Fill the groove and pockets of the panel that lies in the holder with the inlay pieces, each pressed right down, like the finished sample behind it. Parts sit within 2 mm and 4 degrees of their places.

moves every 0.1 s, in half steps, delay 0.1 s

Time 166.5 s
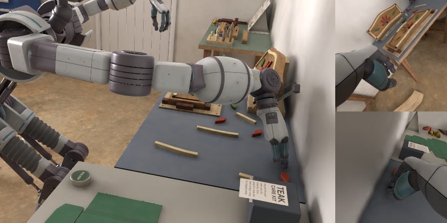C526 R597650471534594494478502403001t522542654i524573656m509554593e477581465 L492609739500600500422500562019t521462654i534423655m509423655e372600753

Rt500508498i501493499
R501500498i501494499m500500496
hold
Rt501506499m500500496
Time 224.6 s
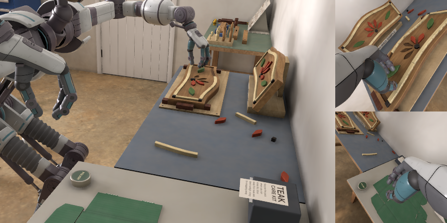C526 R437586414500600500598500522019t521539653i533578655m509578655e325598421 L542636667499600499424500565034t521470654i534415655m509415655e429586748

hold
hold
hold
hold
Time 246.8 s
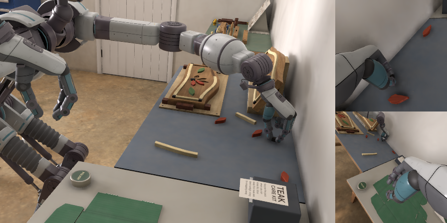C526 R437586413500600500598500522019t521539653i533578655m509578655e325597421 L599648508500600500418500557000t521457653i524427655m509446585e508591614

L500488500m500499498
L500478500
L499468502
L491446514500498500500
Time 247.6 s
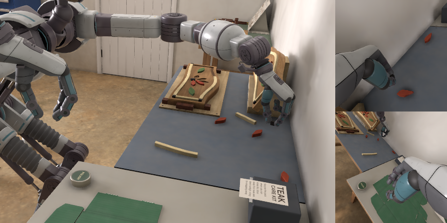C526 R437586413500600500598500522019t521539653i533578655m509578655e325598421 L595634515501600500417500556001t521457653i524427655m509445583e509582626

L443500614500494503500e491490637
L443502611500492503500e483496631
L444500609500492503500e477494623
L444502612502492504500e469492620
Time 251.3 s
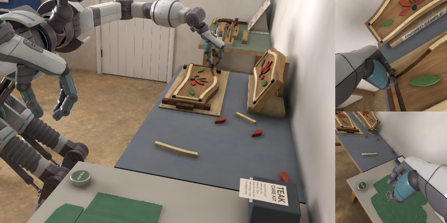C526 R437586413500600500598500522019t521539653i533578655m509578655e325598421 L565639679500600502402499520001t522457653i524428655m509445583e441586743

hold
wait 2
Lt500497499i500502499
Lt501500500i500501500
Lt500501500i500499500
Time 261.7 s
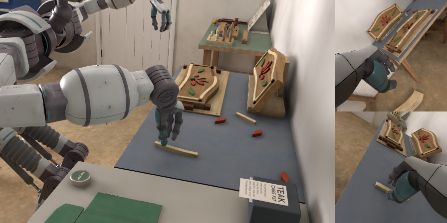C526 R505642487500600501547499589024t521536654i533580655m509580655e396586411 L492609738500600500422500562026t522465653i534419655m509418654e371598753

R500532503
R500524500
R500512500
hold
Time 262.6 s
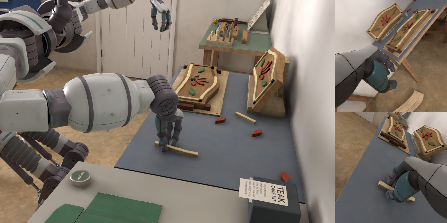C526 R505649488500600500547499589017t521539654i534576655m509576655e397588411 L492609738500600500422500562026t522465653i534419655m509418654e371598753

R500504500t501508499i500494500m500494500
Rt500503499i500499500m500497500
Rt501507498i500498499m499498499
Rt501511496i499497498m499497497
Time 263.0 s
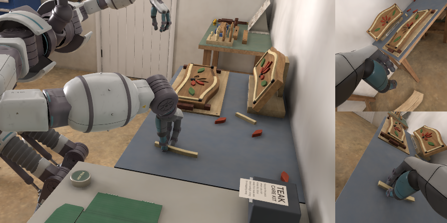C526 R505649488501600500546499589010t521541654i534572655m510572656e397588411 L492609739500600500422500562026t522465653i534419655m509418654e371598753

Rt501511497
R500502500t501511497i499495499m500496498
R500500500m500495498
hold
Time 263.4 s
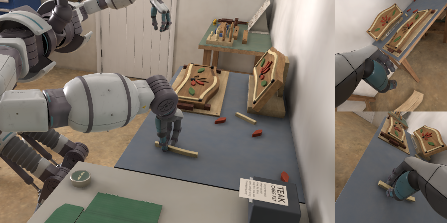C526 R505649488500600500546499589009t521543654i534572655m509572655e397588411 L492609738500600500422500562026t522465653i534419655m509418654e371598753

hold
R500494500 Lt500502500i500498500m500498500
R500486500 L501500498
R500476500 L506500487499498502500i500498500
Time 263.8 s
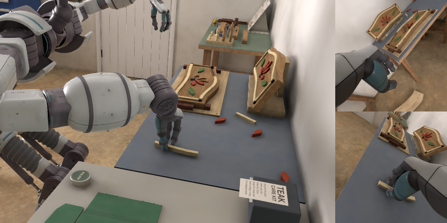C526 R505648488500600501546499589009t521543654i534572655m510572655e397588411 L493609738500600500422500562028t521466653i534418655m509417654e371598753

R502464501500502500500 L514500470496494507500
R507440511501508506500e512480502 L529500443493488515500
R518420525500516513500e539470509 L542502418491482521500
R542426556499528523500e580466519 L550504401487476528500
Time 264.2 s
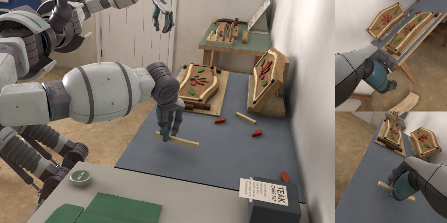C526 R506638490498600501550500586009t521543654i534572655m510572655e398586412 L496609729492600496418496557030t521467653i534417655m509416654e375595753

R561446584501540534500e615462533 L552506395483470533500
R569460598503548541500e625458543 L556506394479468535500
R571466600507554542500e623460552 L555504395476466535500e588480497
R569470598510558544500e613466554 L551504394475464537500
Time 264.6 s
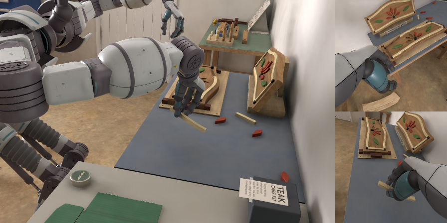C526 R518626508473596508572515567009t521543654i534572655m510572655e420577418 L507610706470593479410480539030t521467653i534417655m509416654e393589754

R568470597514560545500e602472558 L549506393474462538500
R568470594517564545500e588474557 L551506394471460538500e541488495
R566474593522566546500e573482552 L549508396468460539500e568494486
R563476593526566544500e560490547 L548508397468460539500
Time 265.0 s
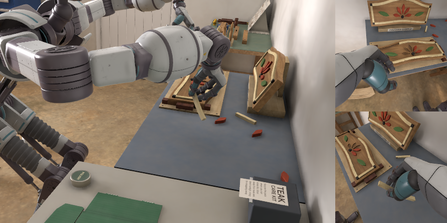C526 R532619530450579536586539533009t521543654i534572655m510572655e442571431 L517610681455575451411459519031t521467653i534417655m509416654e411586752

R563476593528568544500e551498539 L549508396468460539500
R560474594534568541500e540498530 L547508396466460535500
R556474593536566538500e531500525 L542510395465460533500
R555474594536564535500e527500524 L542508395466460532500
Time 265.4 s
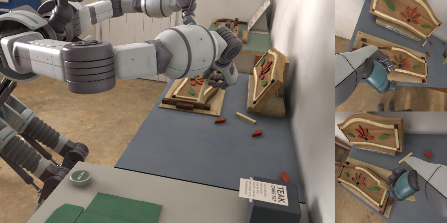C526 R546612552456550575577563504009t521543654i534572655m510572655e455569441 L528611657455546423423437507031t521467653i534417655m509416654e425585749

R555476597537562530500e527498524 L542508395466462529500
R555478600538560526500e527492527 L544508393468464526500
R554478598536556522500e532486537 L544510393470466524500
R550474593533548517500e533468545 L540504398472470518500
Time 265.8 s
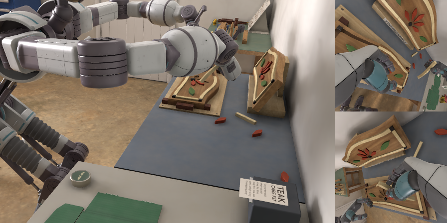C526 R559605575487519597560580493009t521543654i534571655m510572655e461568448 L538611633471517406437422505031t521467653i534417655m509416654e435586746

R545478584528540513500 L532508410477476515500
R533484561519530508500 L525504435484482510500
R519490536512518505500 L517502460491488505500
R509494515 L507500482496494502500
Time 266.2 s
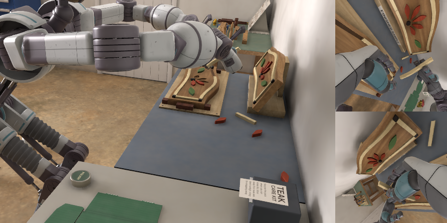C526 R568600591510501599550586494009t521543654i534571655m510572655e468562458 L545612615484501401445417508031t521467653i534417655m509416654e445588741

R503496503i499494498
R501500498500502500500
R500500500
hold
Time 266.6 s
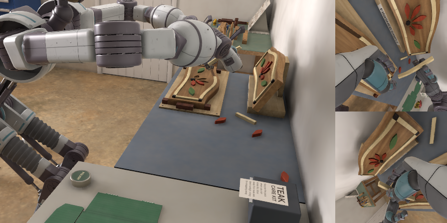C526 R569600592513500599550587494009t521543654i534571655m510572655e469560459 L545612614486500401445417508031t521467653i534417655m509416654e446588740

hold
hold
hold
L513492490503494497500
L526484480504488493500
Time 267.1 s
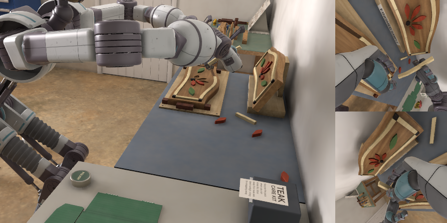C526 R569600592513500599550587494009t521543654i534571655m510572655e469560459 L546612614486500401445417508031t521467653i534417655m509416654e446588741

L543478470e534482481
L552476468501496498500
L545478462
Rt502510498 L527486460t500498500i500502500m500501500
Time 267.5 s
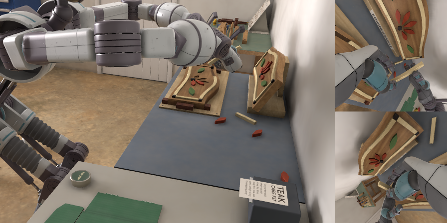C526 R569600592513500599550587494009t521543654i534571655m510572655e469560459 L555607607491502400442418504031t521467653i534417655m509416654e453585736

L512492463t500499500i500501500m500499500
L504494470t500496500i500502500m500501500
L501498480t500499500
L500500490t500501500i500501500m500501500
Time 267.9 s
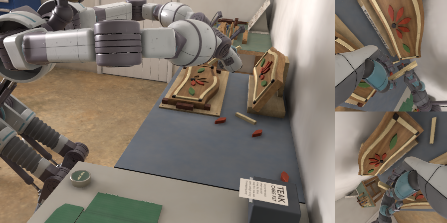C526 R569599592513500599550587494009t521543654i534571655m510572655e469560459 L558605600491502400442418503027t522465653i534418655m509417654e459584732

Lt500498500i500502500m500501500
L498500499t500499500i500501500
Lt500499500m500499500
L500500500t500497500i500502500m500502500
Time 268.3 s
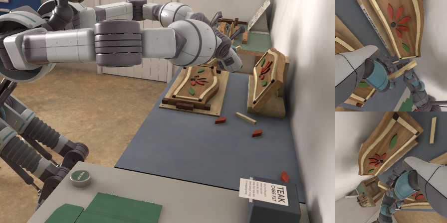C526 R569600592513500599550587494009t521543654i534571655m510572655e469560459 L558606599492502400442418503025t522464653i534420655m509418654e460584731

Lt499500500i500501500m500501500
L500502500499502502500t500499500m500501500
L499502502t500496499i500503499m500502499
Lt500498500i500503500m500502500
Lt500497500i500504500m500504500
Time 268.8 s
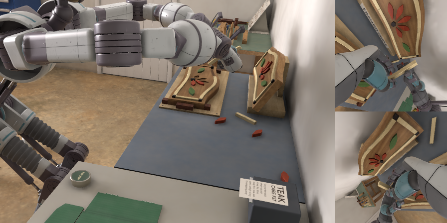C526 R569600592513500599550587494009t521543654i534571655m510572655e469560459 L558606599491501400443418504022t521463653i534421654m509419654e460584731

L500500500t500498501i500503501m500503501
Lt500497500i500504500m500504500
Lt500496500i500505500m500504500
Lt500495500i500506500m500505500
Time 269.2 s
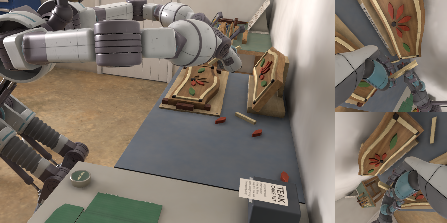C526 R569600592513500599550587494009t521543654i534571655m510572655e469560459 L558606599491501400443418504015t522459653i534426655m509423654e460584731

Lt500501500i500501500m500504500
Lm500504500
Lt500498499i500502499m501500500
Lt500493499i499505499m500500499
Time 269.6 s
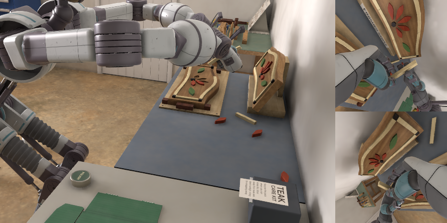C526 R569600592513500599550587494009t521543654i534571655m510572655e469560459 L558606599491501400443418504012t522460654i534428655m509428654e460584731

Lt500489498i499507499m500501499
Lm499503499
hold
Lt501492498
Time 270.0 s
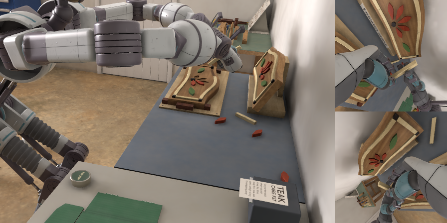C526 R569600592513500599550587494009t521542654i534571655m510572655e469560459 L558606599491501400443418504009t521457654i534428656m509427654e460584731

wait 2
Rt501505499i499497499m500498499
Rt499500500i500499500m500499500
Rt500499500i500501500m500501500
hold
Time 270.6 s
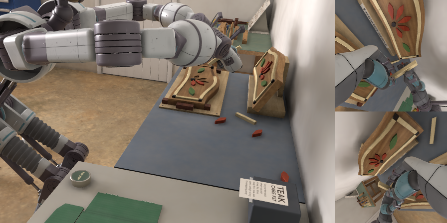C526 R569600592513500599550587494010t520541655i534571655m510572655e469560459 L558606599491501400443418504009t522458654i534429656m509427654e460584731

Rt501500500i500502500m500502500
Rt500499500i500502500m500502500
Rt500495499i500505500m500505500
Rt501493499i500508500m500507500
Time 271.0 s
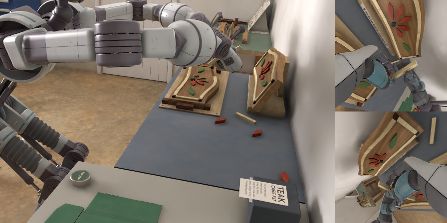C526 R569600592513500599550587494014t521540655i534573655m510574655e469560459 L558606599491501400443418504009t521458654i534429656m509427654e460584731

Rt501495499i500506500m500505500
Rt501499500
Rt500501500
Rt500502500m499500500
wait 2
R498500493t500499500i500501500m500501500 L501500506
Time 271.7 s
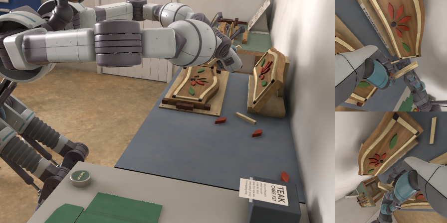C526 R569600592513500599550587494024t521536654i534580655m509580655e469560459 L558606599491501400443418504009t521458654i534429656m509427654e460584731

R497500482 L501500514
R496500471 L502500523
R494500464t500501500i500499500m500499500 L501500527
R490498466498498499500 L501504530505504497500
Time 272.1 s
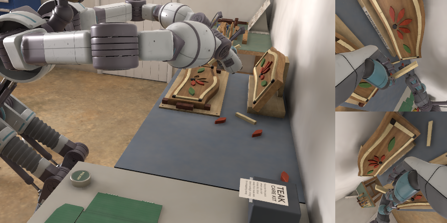C526 R569600588513500599549587494025t521535654i534581655m509581655e467561457 L558606603491501400443418504009t521458654i534429656m509427654e459585732

R481496466497496497500 L505510532512508492500e495494503
R464494450493492496500e462496458 L508518548525514485500e495484503
R446492427487490494500 L508522566539520478500
R434488410484486492500 L507522570548524473500
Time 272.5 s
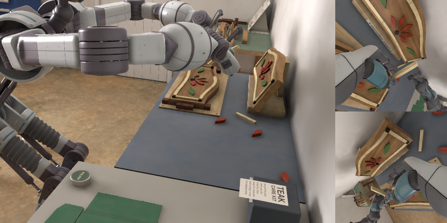C526 R563599578509504599552585492023t521536654i534580655m509580655e461562450 L559610612484516403436423498009t521458654i534429656m509427654e457584734

R428490402481484492500 L507522568553526471500
R429490400479482491500e420500437 L509522564554528469500
R429488403478480489500e419496444 L508524563555528468500e501474496
R428488405476480488500e419504447 L505522561555528468500e500474497
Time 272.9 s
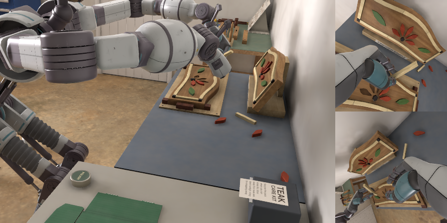C526 R547597557500518598559580486023t521536654i534579655m509580655e445561435 L560616628474555421419443487009t521458654i534429656m509427654e456580734

R427488403475478490500e423508452 L503520557557528469500e497480497
R428486402475478490500e423506458 L504522555557528469500e497484497
R429488403475478487500 L503528557557528469500e492488504
R428488405473476486500e425528462 L503528559555528468500e485494509
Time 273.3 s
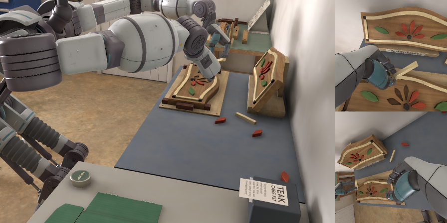C526 R531596536489536593568571481023t521536654i534579655m509580655e427562424 L561623642478587455406470487009t521458654i534429656m509427654e456576734

R427488406472476487500 L500530562554528469500e483502512
R428488405472476487500e426526470 L501534565551526472500e479502516
R428486405473474486500e431532474 L500540562546522476500
R427488403471474484500 L500534544531516481500
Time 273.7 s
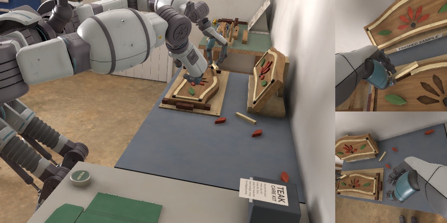C526 R515594515480555581578559480023t521536654i534579655m509580655e410568416 L562630658494600494400494500009t521458654i534429656m509427654e452576736

R428488405471474484500 L499524523517510488500
R427488406471476484500 L498516512508504496500
R425488405473476483500
R424490407474476484500
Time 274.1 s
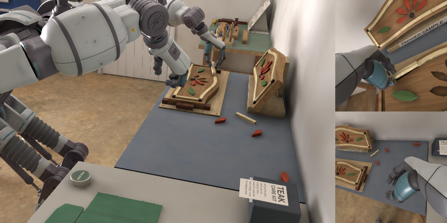C526 R499592493476573563588544483023t521536654i534579655m509580655e393574412 L563635663501600506400501506009t521458654i534429656m509427654e448578738

R424490407474476484500
R425488405474476484500
R424490407474476484500
R424490407474476484500
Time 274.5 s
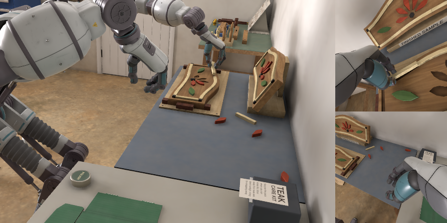C526 R483590472477587544595529491023t521536654i534579655m509580655e375581410 L563635663501600506400501506009t521458654i534429656m509427654e448578738

R424490407474478484500
R424490407477478484500
R424492407479480485500
R422492405479480485500e414524517
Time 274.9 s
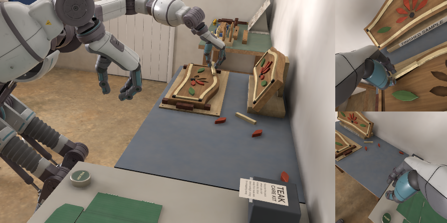C526 R466589451484596525599516503023t521536654i534579655m509580655e356589411 L563635663501600506400501506009t521458654i534429656m509427654e448578738

R424490404480482486500
R422492405483482486500
R426492408483484486500
R430494412485486487500e436514525
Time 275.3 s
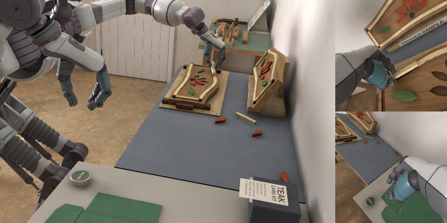C526 R450587430494599509599505515023t521536654i534579655m509580655e338595416 L563635663501600506400501506009t521458654i534429656m509427654e448577738

R438494421486488491500
R453496443491492495500
R472496464495496496500
R488498483
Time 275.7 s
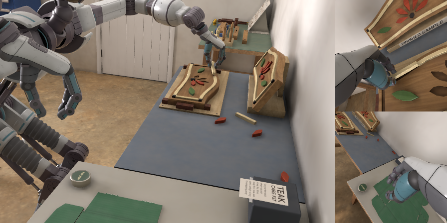C526 R438586414500600501598500522023t521536654i534579655m509580655e326598421 L563635663501600506400501506009t521458654i534429656m509427654e448578738

hold
R502500501
Lt503492498i499506498
hold
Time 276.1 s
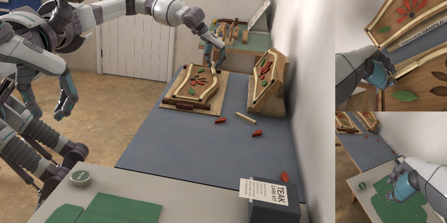C526 R438586413500600500598500522023t521536654i534579655m509580655e325598421 L563635663501600506400501506009t521458654i534429656m509427654e449578738

L500500500
L502502501500498497500
L500506503498494493500
L499508502498492493500
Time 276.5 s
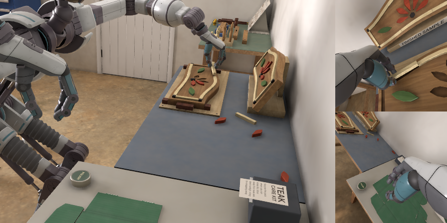C526 R438586413500600500598500522023t521536654i534579655m509580655e325598421 L563635663502600506400502504009t522458654i534429656m509427654e448578739

L500508500
L501508498
L500508497
hold
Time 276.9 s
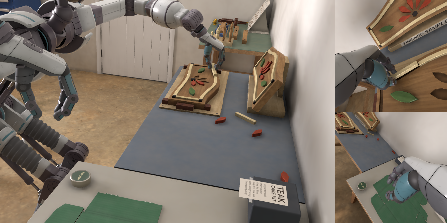C526 R438586413500600500598500522023t521536654i534579655m509580655e325598421 L563637664504600505400504501009t522458654i534429656m509427654e448579739

L500502497
L500504497
L500506500
hold
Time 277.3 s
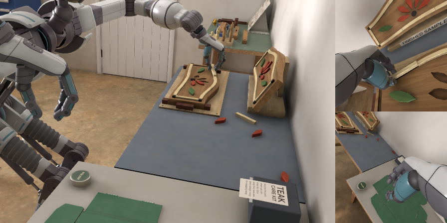C526 R438586413500600500598500522023t521536654i534579655m509580655e325598421 L563638663505600505400504501009t522458654i534429656m509427654e448580739

L500504503
hold
L500502500
L500502500
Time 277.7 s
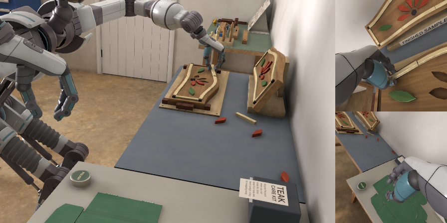C526 R438586413500600500598500522023t521536654i534579655m509580655e325598421 L563639663505600505400504501009t522458654i534429656m509427654e448580739

hold
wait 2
Lt501496499i499503499m500501499
Lt499500500i500501500m500501500
Lt500501500i500499500m500499500
